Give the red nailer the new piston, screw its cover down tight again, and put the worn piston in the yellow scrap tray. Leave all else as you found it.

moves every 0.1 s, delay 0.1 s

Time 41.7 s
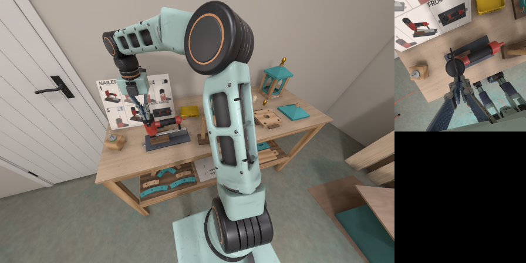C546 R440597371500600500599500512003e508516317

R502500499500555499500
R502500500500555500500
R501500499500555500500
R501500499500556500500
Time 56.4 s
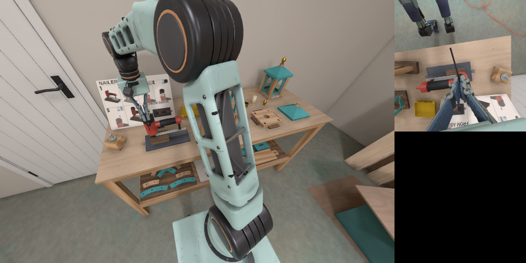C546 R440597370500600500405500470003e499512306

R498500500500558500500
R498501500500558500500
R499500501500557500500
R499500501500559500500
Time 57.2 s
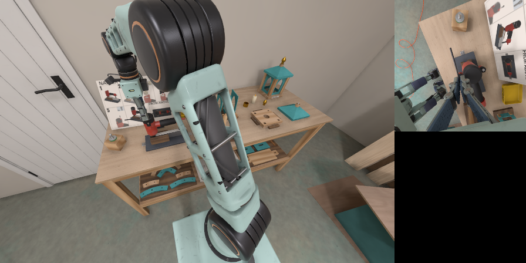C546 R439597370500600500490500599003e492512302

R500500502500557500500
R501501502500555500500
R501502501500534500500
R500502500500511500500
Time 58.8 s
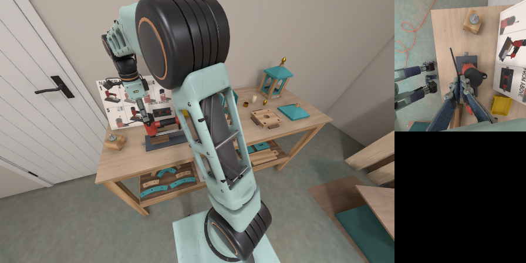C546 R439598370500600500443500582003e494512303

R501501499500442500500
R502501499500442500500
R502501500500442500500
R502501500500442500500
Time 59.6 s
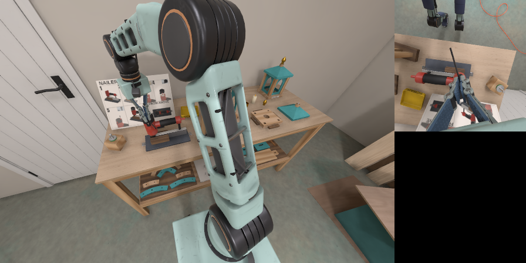C546 R440598370500600500431500428003e500512307

R501501501500442500500
R501501502500442500500
R500501502500443500500
R500501502500441500500
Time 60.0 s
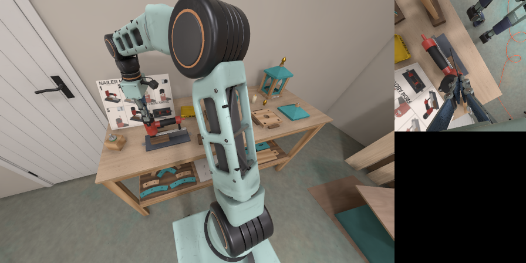C546 R441598371500600500512500401003e503513310

R499501501500443500500
R499501501500443500500
R499501501500442500500e509505512
R499500501500445500500
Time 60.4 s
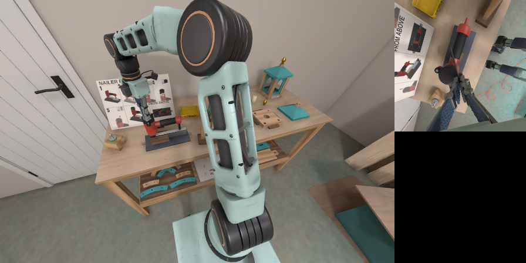C546 R440598371500600500584500446003e505514314

R499499501500467500500
R500496500500489500500
R500495500
R500495500500504500500
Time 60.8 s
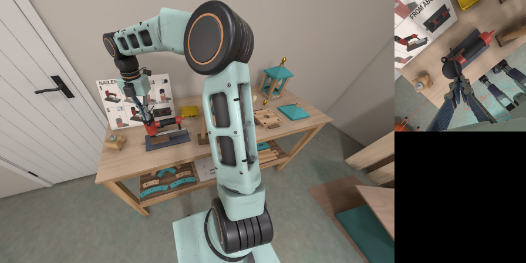C546 R440597371500600500599500485003e508515317

R500498500500525500500
R501500499500547500500
R501500498500557500500
R501500499500556500500
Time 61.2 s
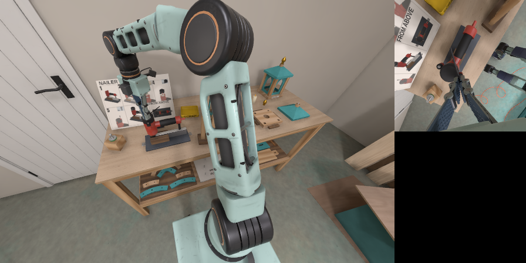C546 R440596371500600500581500441003e506514315

R501500499500558500500
R501500498500558500500
R501500498500558500500
R500500499500558499500
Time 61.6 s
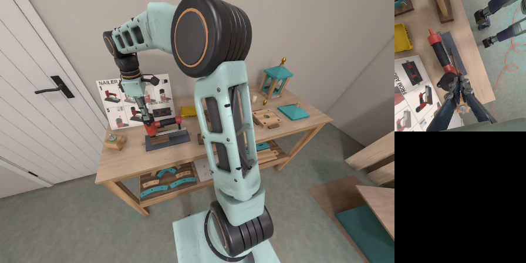C546 R441596370500600500517500401003e504513311

R499500499500558500500
R499501499500557500500
R499500498500558500500
R498500499500559500500
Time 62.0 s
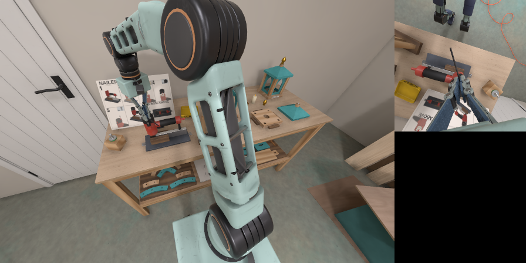C546 R440596370500600500427500432003e501512308

R498500499500558500500
R498500500500558500500
R499500500500557500500
R499500500500557500500
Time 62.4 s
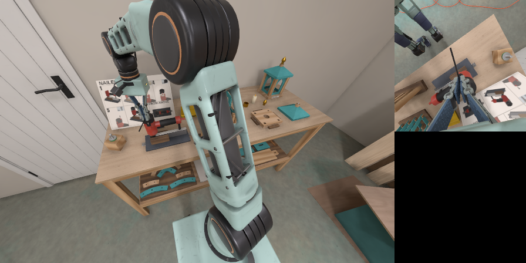C546 R440596370500600500401500514003e497512305

R499500501500558500500
R498500501500558500500
R499501502500559500500
R499500502500558500500
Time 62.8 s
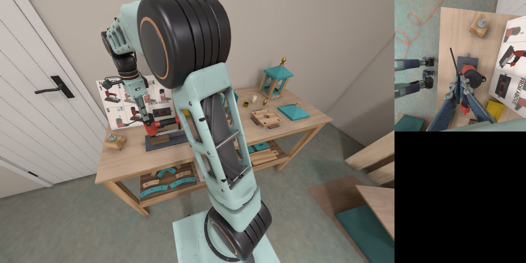C546 R439596370500600500448500585003e494512303

R500500502500557500500
R500501501500558499500
R501501501500557499500
R500500501500553500500
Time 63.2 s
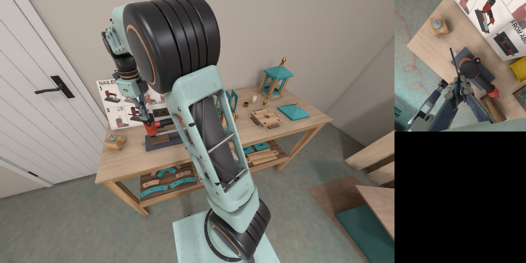C546 R439597371500600499533500594003e491513301

R501501501501534500500
R500502501
R500503500500501500500
R500503500
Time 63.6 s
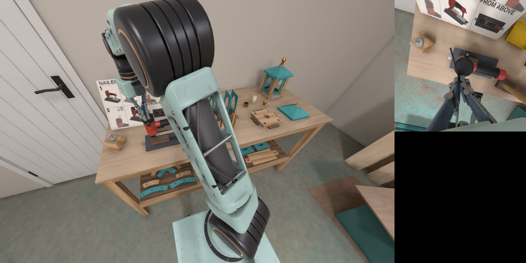C546 R439597371500600500568500574003e489513300

R500503500
R500501500500500500500
hold
hold
R500501500500476500500
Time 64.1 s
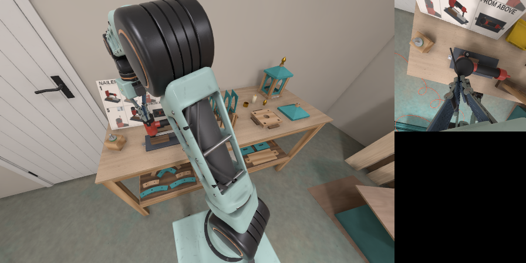C546 R439598371500600500568500574003e489513300

R499501499500451500500
R499501499500442500500
R500501499500443500500
R500501499500442500500
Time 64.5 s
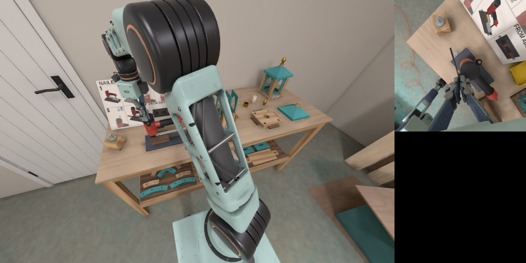C546 R439598371501600500505500600003e491513302

R501501499499442500500
R501501499499442500500
R501501499500441500500
R502501499500442500500e510499506
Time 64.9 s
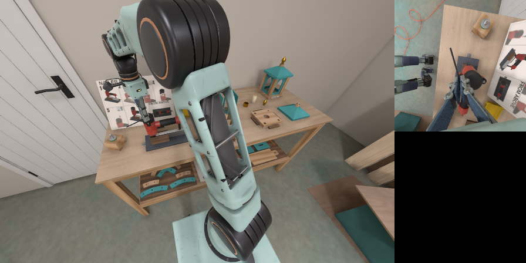C546 R439598370500600500434500575003e494512303

R502501499500442500500
R502501500499442500500
R502501500499442500500
R502501501500442499500
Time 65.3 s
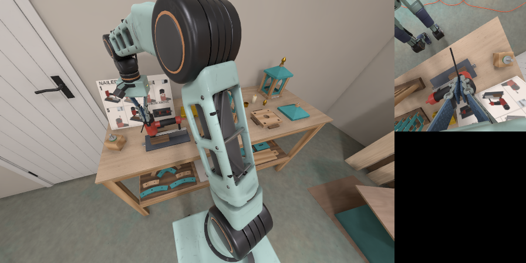C546 R440598370500600500401500485003e498512306

R502501501500443500500
R501501501500441500500
R501501501500442500500
R501501501500442499500
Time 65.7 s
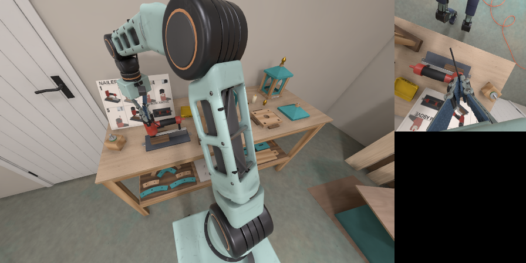C546 R441598370500600500439500421003e501512308

R501501502500442500500
R500501502500442500500
R500501502500443500500
R499501502500443500500
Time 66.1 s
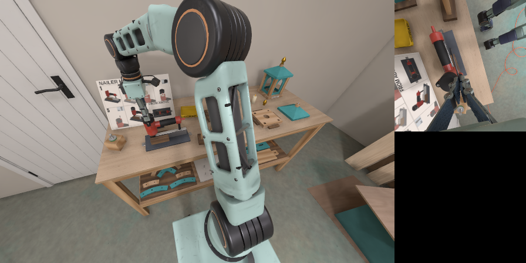C546 R441598371500600500534500406003e504513311

R499501501500443500500
R499501501500442500500
R499500501500446500500
R499499501500467500500e506504509
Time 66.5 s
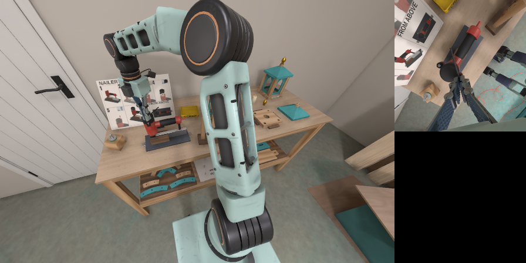C546 R440598371500600500594500465003e506515315

R500496500500488500500
R500495500
R500496500500505500500
R500498500500525500500
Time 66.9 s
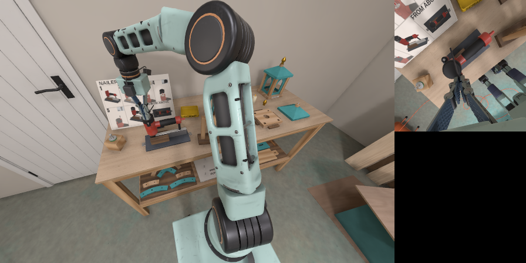C546 R440596371500600500599500484003e508516317

R501499499500546500500
R501500499500555500500
R501500499500557500500
R501500498500559500500
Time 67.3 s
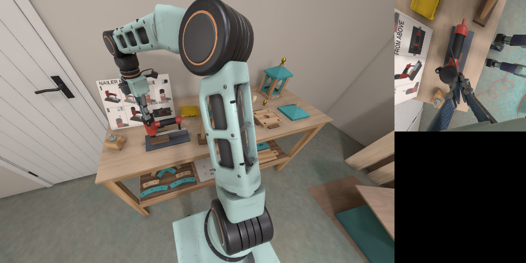C546 R440596371500600500566500424003e506514314

R501500498500557500500
R500501498500558499500
R500500498500558499500
R499499498500558500500
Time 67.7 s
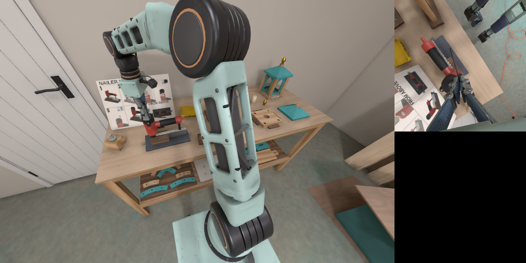C546 R441596370501600500484500401003e503513310

R499500499500558500500
R499501499500559500500
R499501499500557500500
R498500499500557500500
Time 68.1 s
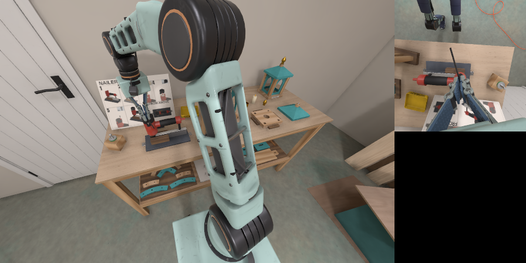C546 R440596370500600500414500450003e500512307

R498500500500559500500
R498500500500558500500
R499500501500558500500
R499500501500559500500
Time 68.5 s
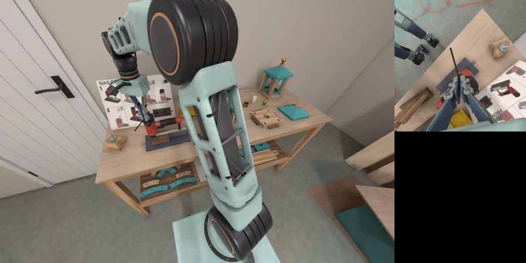C546 R440596369500600499403500524003e497512305

R499500501500557500500
R499500501501558499500
R499500502500558499500
R499501502500557500500
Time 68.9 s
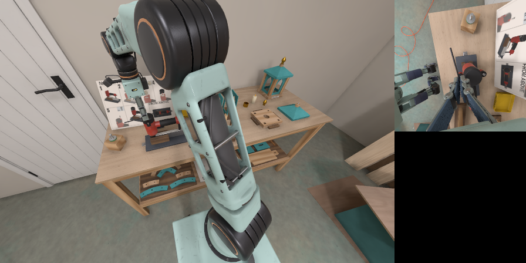C546 R439596370500600500468500595003e494512303

R500501502500558500500
R501500501500558500500
R501500501500553500500
R501501501501534500500
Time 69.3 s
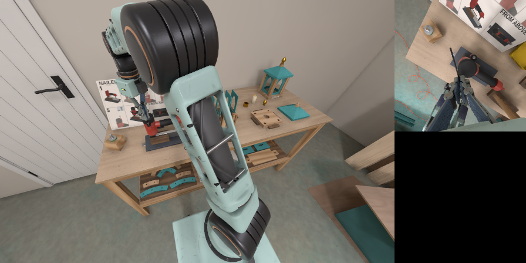C546 R439597371500600499542500591003e491513301

R500503500
R500503500500502500500
R500503500
hold
